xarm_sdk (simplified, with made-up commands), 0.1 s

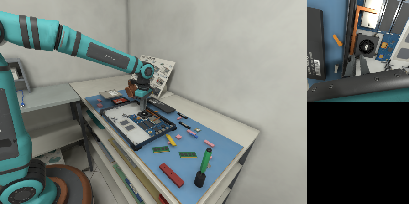R 642 50 46, 0 1 -100, -82 -57 -1, 13. Camera 328 -593 431, 46 78 -43, 87 -49 5
arm.set_servo_cartesian([641.5, 50.0, 46.0, -179.7, 0.2, -55.2])
arm.set_gripper_position(101)

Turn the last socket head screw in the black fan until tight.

arm.set_servo_cartesian([642.2, 49.9, 45.2, -179.7, 0.2, -23.7])
